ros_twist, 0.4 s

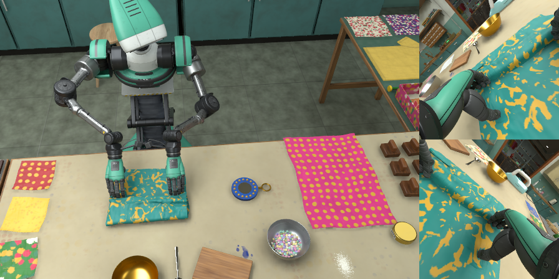R 707 -100 879, 11 0 -99, 99 0 11, 71, tips 15 4 125, 21 90 126, 4 90 126, -12 91 122, -27 91 108. L 716 114 879, 11 0 -99, -99 0 -11, 70, tips 15 -5 125, 21 -90 126, 4 -90 126, -13 -91 122, -28 -93 108. Base. Camera 1688 161 2270, -66 8 -75, 10 100 1

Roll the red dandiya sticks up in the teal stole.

right_twist: {linear: {x: 0.014, y: 0.001, z: -0.004}, angular: {x: -0.01, y: 0.03, z: 0.00}}
right_gripper: {position: 0.096}
right_thumb: {thumb_x: 0.002, thumb_y: -0.031, thumb_z: -0.012}
right_index: {index_x: 0.000, index_y: 0.016, index_z: -0.002}
right_middle: {middle_x: 0.000, middle_y: 0.016, middle_z: 0.000}
right_ring: {ring_x: 0.000, ring_y: 0.014, ring_z: 0.000}
right_little: {little_x: 0.000, little_y: 0.019, little_z: -0.007}
left_twist: {linear: {x: 0.015, y: 0.000, z: -0.003}, angular: {x: 0.00, y: 0.03, z: 0.00}}
left_gripper: {position: 0.096}
left_thumb: {thumb_x: 0.002, thumb_y: 0.033, thumb_z: -0.011}
left_index: {index_x: 0.000, index_y: -0.015, index_z: 0.000}
left_middle: {middle_x: 0.002, middle_y: -0.021, middle_z: -0.001}
left_ring: {ring_x: 0.000, ring_y: -0.016, ring_z: 0.001}
left_little: {little_x: 0.000, little_y: -0.012, little_z: -0.007}
cmd_vel: {linear: {x: 0.000, y: 0.000}, angular: {z: 0.000}}
